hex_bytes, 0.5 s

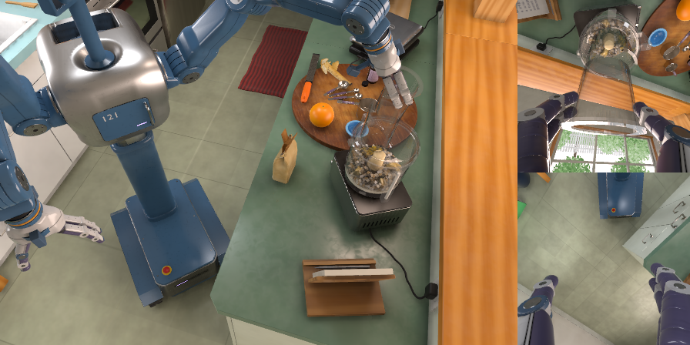R -407 722 321, 0 100 0, 88 0 47, 126, tips 0 -75 146, 12 74 147, -12 74 147. L 335 608 684, 54 84 2, -5 1 100, 79, tips 0 51 145, 12 -43 147, -12 -46 146. Camera 1101, 0 81 58, 100 0 0

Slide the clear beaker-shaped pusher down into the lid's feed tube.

8008008008008008000008008008008008008008008008008008008008008008007EC800800800800800800800800800
